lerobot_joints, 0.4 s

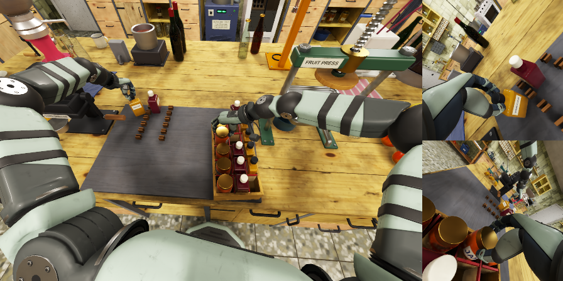R joints 113 19 55 94 12 -21 -82, 494 56 139, 2 16 -99, 11 98 16, 45, tips 13 10 104, 20 67 105, 5 67 105, -9 36 47. L joints 125 49 21 63 24 -20 -53, 610 511 135, 0 0 -100, -99 -15 0, 21, tips 13 -22 105, 20 -55 106, 6 -56 106, -8 -34 55. Torso joints 719. Base. Head 13 56. Camera 125 18 621, 55 12 -83, 22 -98 0
{"right_j1.pos": 113.4, "right_j2.pos": 19.2, "right_j3.pos": 55.4, "right_j4.pos": 94.0, "right_j5.pos": 12.4, "right_j6.pos": -21.3, "right_j7.pos": -82.1, "right_grip.pos": 56, "right_thumb_x.pos": 13.0, "right_thumb_y.pos": 9.6, "right_thumb_z.pos": 104.4, "right_index_x.pos": 19.7, "right_index_y.pos": 67.3, "right_index_z.pos": 105.2, "right_middle_x.pos": 5.1, "right_middle_y.pos": 66.6, "right_middle_z.pos": 105.1, "right_ring_x.pos": -8.8, "right_ring_y.pos": 35.6, "right_ring_z.pos": 47.2, "left_j1.pos": 124.7, "left_j2.pos": 49.1, "left_j3.pos": 21.1, "left_j4.pos": 62.8, "left_j5.pos": 24.1, "left_j6.pos": -19.8, "left_j7.pos": -52.9, "left_grip.pos": 26, "left_thumb_x.pos": 12.6, "left_thumb_y.pos": -21.8, "left_thumb_z.pos": 104.7, "left_index_x.pos": 20.2, "left_index_y.pos": -54.8, "left_index_z.pos": 106.0, "left_middle_x.pos": 5.6, "left_middle_y.pos": -55.7, "left_middle_z.pos": 105.7, "left_ring_x.pos": -8.1, "left_ring_y.pos": -33.5, "left_ring_z.pos": 54.9, "t1.pos": 719.4, "forward.pos": 0.0, "left.pos": 0.0, "turn_left.pos": 0.0, "pan.pos": 12.7, "tilt.pos": 55.6}

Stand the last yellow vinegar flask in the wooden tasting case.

{"right_j1.pos": 110.7, "right_j2.pos": 18.4, "right_j3.pos": 53.9, "right_j4.pos": 93.4, "right_j5.pos": 10.7, "right_j6.pos": -19.3, "right_j7.pos": -83.7, "right_grip.pos": 54, "right_thumb_x.pos": 13.0, "right_thumb_y.pos": 8.6, "right_thumb_z.pos": 104.4, "right_index_x.pos": 19.9, "right_index_y.pos": 68.4, "right_index_z.pos": 105.3, "right_middle_x.pos": 5.1, "right_middle_y.pos": 67.7, "right_middle_z.pos": 105.1, "right_ring_x.pos": -8.8, "right_ring_y.pos": 35.6, "right_ring_z.pos": 47.1, "left_j1.pos": 124.7, "left_j2.pos": 49.1, "left_j3.pos": 21.1, "left_j4.pos": 62.7, "left_j5.pos": 24.1, "left_j6.pos": -19.8, "left_j7.pos": -53.0, "left_grip.pos": 5, "left_thumb_x.pos": 13.5, "left_thumb_y.pos": -29.5, "left_thumb_z.pos": 103.0, "left_index_x.pos": 19.6, "left_index_y.pos": -47.3, "left_index_z.pos": 104.5, "left_middle_x.pos": 4.7, "left_middle_y.pos": -50.0, "left_middle_z.pos": 104.1, "left_ring_x.pos": -8.1, "left_ring_y.pos": -33.5, "left_ring_z.pos": 55.0, "t1.pos": 719.5, "forward.pos": 0.0, "left.pos": 0.1, "turn_left.pos": 0.0, "pan.pos": 12.7, "tilt.pos": 55.6}
